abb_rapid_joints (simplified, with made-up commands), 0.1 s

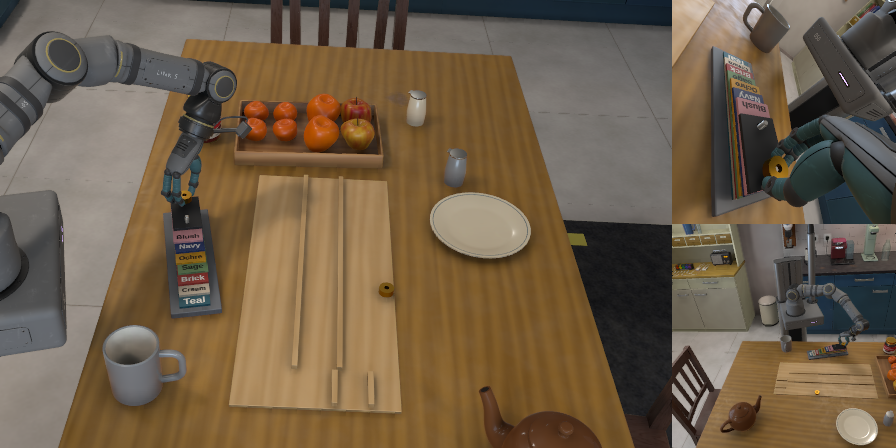R joints -63 76 -46 59 39 99 161, 387 261 70, -1 0 -100, -77 -64 1, 19, tips 13 23 104, 20 54 106, 5 54 105. Torso joints 563. Base. Camera 292 -963 1027, 23 73 -64, 96 -26 5
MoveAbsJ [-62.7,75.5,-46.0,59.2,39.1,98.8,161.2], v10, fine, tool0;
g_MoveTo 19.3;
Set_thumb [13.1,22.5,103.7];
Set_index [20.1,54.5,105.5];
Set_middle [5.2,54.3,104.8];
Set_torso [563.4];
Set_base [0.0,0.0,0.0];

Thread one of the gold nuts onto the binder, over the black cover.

MoveAbsJ [-62.7,75.5,-46.0,59.2,39.1,98.6,161.3], v10, fine, tool0;
g_MoveTo 17.2;
Set_thumb [13.1,22.4,103.7];
Set_index [20.1,55.0,106.0];
Set_base [0.0,0.1,0.0];
